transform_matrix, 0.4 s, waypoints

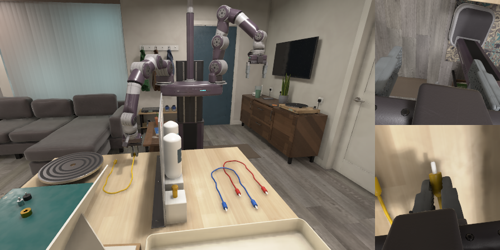R 451 -347 58, -23 -2 -97, -7 100 0, 15. L 228 391 457, 0 0 -100, 0 -100 0, 94. Base. Camera 1378 -94 540, -94 5 -33, 5 100 -1
right matrix: -0.970 -0.075 -0.230 0.451 -0.072 0.997 -0.018 -0.347 0.230 -0.001 -0.973 0.058; gripper: 0.015
left matrix: 1.000 0.000 -0.002 0.228 0.000 -1.000 0.000 0.391 -0.002 0.000 -1.000 0.457; gripper: 0.094
base: 0.000 0.000 0.000

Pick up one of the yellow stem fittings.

right matrix: -0.856 -0.492 -0.159 0.453 -0.500 0.866 0.009 -0.368 0.134 0.087 -0.987 0.177; gripper: 0.000
left matrix: 1.000 0.000 -0.001 0.228 0.000 -1.000 -0.002 0.391 -0.001 0.002 -1.000 0.457
